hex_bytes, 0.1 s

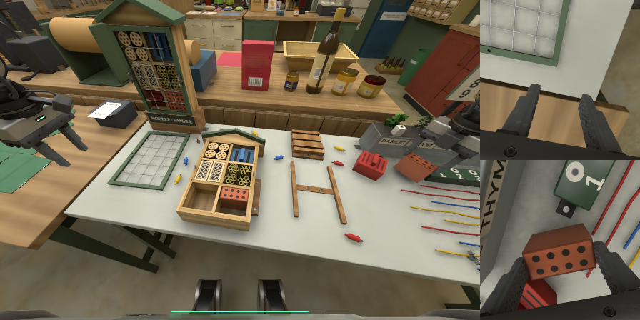R 557 367 320, 0 100 -1, 47 -1 -88, 74. L -423 292 278, 0 100 0, -15 0 -99, 45. Base. Head 0 49. Camera 443, 0 75 66, 100 0 0

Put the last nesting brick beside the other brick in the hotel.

7977E673780A8067D56A3800800800800800800973800800800800800
